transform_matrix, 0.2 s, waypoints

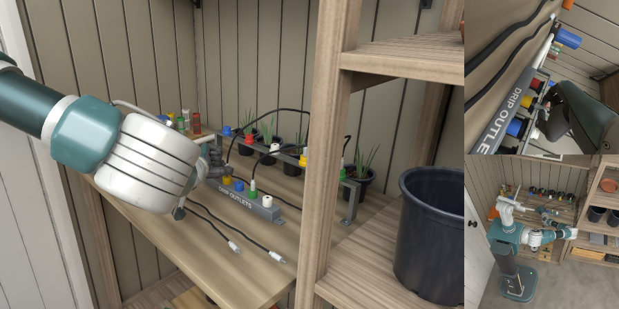R 617 -107 77, 95 -14 -28, 16 99 2, 0, tips 17 38 106, 18 57 108, 6 45 62, -10 43 55, -22 42 50. Base. Camera 112 -748 480, 57 71 -41, 78 -63 -2
matrix: -0.276 0.157 0.948 0.617 0.064 0.987 -0.145 -0.107 -0.959 0.020 -0.282 0.077; gripper: 0.000; thumb: 0.017 0.038 0.106; index: 0.018 0.057 0.108; middle: 0.006 0.045 0.062; ring: -0.010 0.043 0.055; little: -0.022 0.042 0.050
base: 0.000 0.000 0.000

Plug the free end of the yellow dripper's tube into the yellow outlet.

matrix: -0.280 0.157 0.947 0.614 0.062 0.987 -0.145 -0.111 -0.958 0.018 -0.286 0.065; thumb: 0.022 0.065 0.083; index: 0.026 0.027 0.079; ring: -0.010 0.044 0.054
